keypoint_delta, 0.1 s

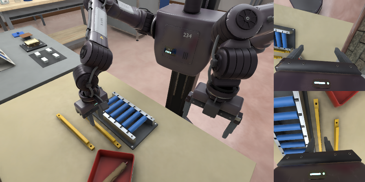R -155 505 397, 1 100 0, -67 0 -74, 32. L 206 385 291, 0 100 0, 81 0 -58, 110. Base. Camera 570, 1 66 75, 100 -1 0

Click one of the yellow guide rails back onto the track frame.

R500503500500501499500501499 L500500500500500500500500500 B500500500
